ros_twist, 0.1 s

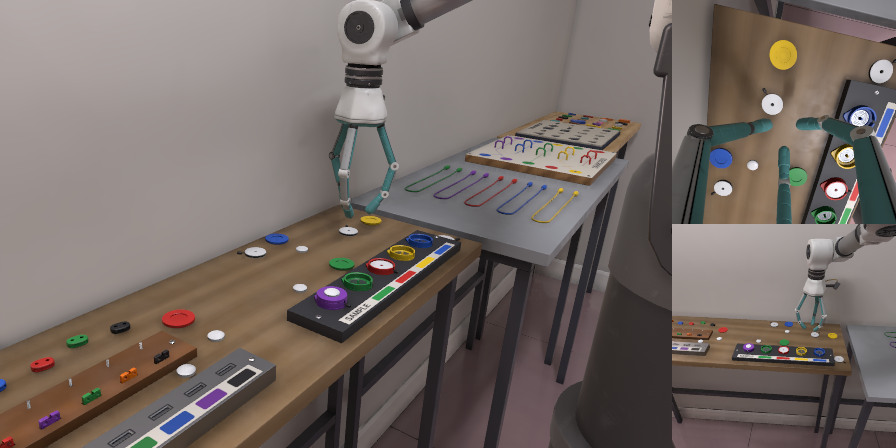R 496 -445 61, -1 0 -100, -95 31 1, 35, tips 0 -24 200, 21 12 200, -21 12 200. Base. Camera 21 338 374, 51 -78 -35, -82 -56 6

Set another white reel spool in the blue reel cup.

twist: {linear: {x: 0.043, y: -0.038, z: -0.050}, angular: {x: 0.00, y: -0.02, z: 0.78}}
gripper: {position: 0.035}
thumb: {thumb_x: 0.000, thumb_y: 0.000, thumb_z: 0.000}
index: {index_x: 0.000, index_y: 0.000, index_z: 0.000}
middle: {middle_x: 0.000, middle_y: 0.000, middle_z: 0.000}
cmd_vel: {linear: {x: 0.000, y: 0.000}, angular: {z: 0.00}}
